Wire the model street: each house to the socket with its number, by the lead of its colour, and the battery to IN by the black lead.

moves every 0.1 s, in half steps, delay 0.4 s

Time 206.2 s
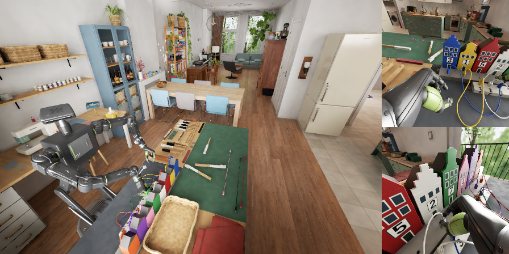C531 R424757445562578503512495401000t516538624i517560626m507545563r490543555l478542551e331703426 L410742517507579439401500488009t515470624i515436625m506457574r491460566l479461559e346685608

R496504498e503494500
R498498497
R498496497
hold
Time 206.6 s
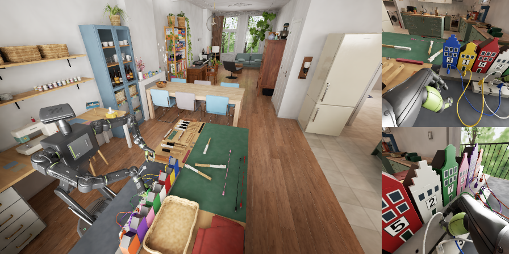C531 R423758445562578503511494401000t516539624i517560626m507545563r490543555l478542551e331704426 L410742517507579439401500488009t515470624i515436625m506457574r491460566l479461559e347685608

hold
Rt502522490i503475489m500500501r500499501l500500501 Lt500501500i500499500
Rt501510496i501487495m500499505r500498504l501498504
Rt500496500i499500499m499498509r500498507l501498506
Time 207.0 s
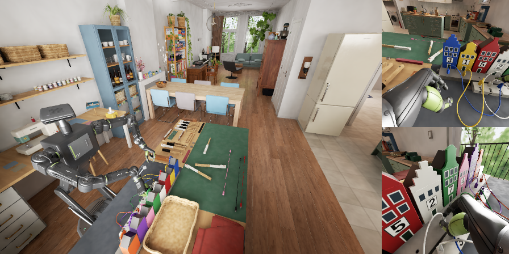C531 R423758445562579503512495401000t516538624i517560626m507545563r490543555l478542551e331703426 L410742517507579439401499488009t515470624i515436625m506457574r491460566l479461559e346685608

Rt500491501i499505500m499499505r500498508l501498506
Rt499490501i498506500m500500502l500499504
Ri498505500m500500502r500499503l500499503
Rt500498500i500502500m500500502r500500502
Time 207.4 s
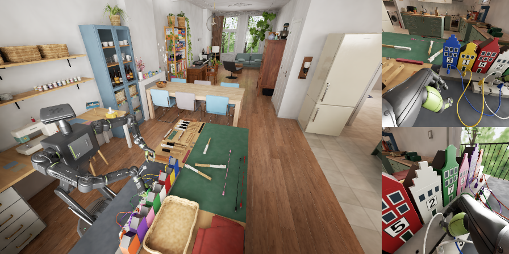C531 R423758445562579503511495401000t515537624i516560625m507544566r490542558l478541553e331703425 L410742517507579439401500488010t515471624i515435625m506457574r491460566l479461559e346685608

Rm500500502
Rm500500502
R496494498m500500502
R490488497m500500502
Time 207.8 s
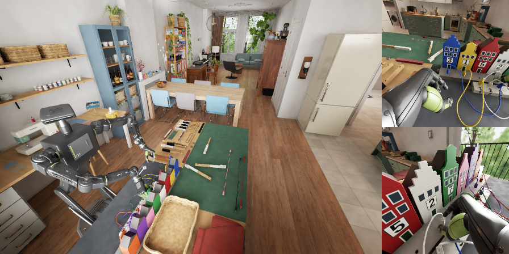C531 R423758445561579503511495401012t515527625i515566625m506543571r490540566l478539559e331703425 L410742517507579439401500488011t515471624i515435625m506457574r491460566l479461559e346685608

R482478496
R472464497 L496494498
R456450496 L496488498502500499500
R444442493497498502500 L496482501506502498500
R436440487493494511500e488468446 L493478501510504497500
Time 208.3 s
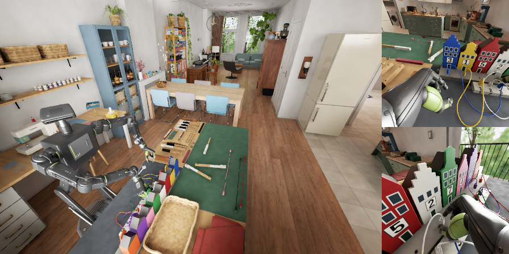C531 R422757445561579503511495401011t515528624i516566625m506543574r490540566l478539559e331703424 L410742517507579439401500488011t515471624i515435625m506457574r491460566l479461559e346685608

R434444478489490519500e488460446 L491474502520504497500
R432450469484486528500 L487472503532508495500
R435460462477482536500 L484472502542510495500e524476481
R440466456472478542500 L481472502548512493500e530472474
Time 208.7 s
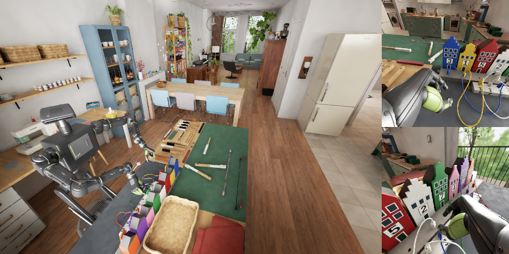C531 R412746444560580502513493401011t515528624i516566625m506543574r490540566l478539559e328700415 L409740517507580441401501489011t515471624i515435625m506457574r491460566l479461559e346684608

R440470453472476545500 L480472503552512492500e532478472
R440472453472476545500 L481474505552512492500e534482466
R438472454470476546500 L480476503551512493500
R440472456470478546500e487454477 L480476503552512492500
